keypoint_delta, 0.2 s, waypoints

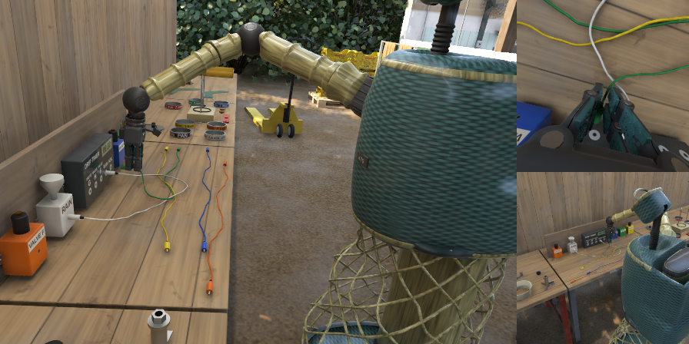R -395 513 1263, -6 100 -1, 4 -1 -100, 12. Base. Camera 575, 3 37 93, 100 -9 0

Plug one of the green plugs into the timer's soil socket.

R492500497500499487499499512 B500500500
